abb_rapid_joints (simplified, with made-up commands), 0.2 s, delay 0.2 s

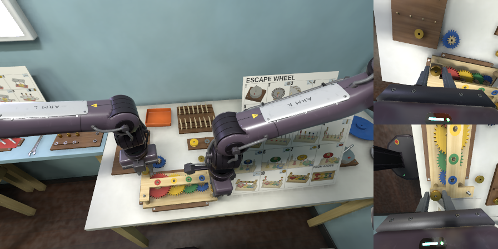R joints 103 34 -122 125 -64 -5 -95, 343 -123 96, 0 0 -100, 100 4 0, 32. L joints 95 32 -112 107 -70 -1 -9, 429 113 96, 0 0 -100, 12 -99 0, 32. Torso joints 820. Base. Head -6 49. Camera 134 -8 669, 65 -7 -75, -10 -99 0
T_ROB_R: MoveAbsJ [103.1,33.8,-122.1,125.5,-63.6,-5.1,-95.0], v10, fine, tool0;
T_ROB_R: g_MoveTo 31.5;
T_ROB_L: MoveAbsJ [95.3,31.7,-112.1,106.9,-70.0,-1.3,-8.9], v10, fine, tool0;
T_ROB_L: g_MoveTo 32.3;
Set_torso [820.4];
Set_base [0.0,0.0,0.0];
Set_head [-5.8,48.7];

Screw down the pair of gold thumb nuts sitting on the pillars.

T_ROB_R: MoveAbsJ [108.0,31.2,-126.8,126.1,-59.1,-2.9,-146.0], v100, fine, tool0;
T_ROB_R: g_MoveTo 21.5;
T_ROB_L: MoveAbsJ [93.7,32.5,-109.4,106.9,-72.2,-2.2,43.5], v60, fine, tool0;
T_ROB_L: g_MoveTo 21.3;
Set_torso [817.2];
Set_base [0.1,0.1,0.0];
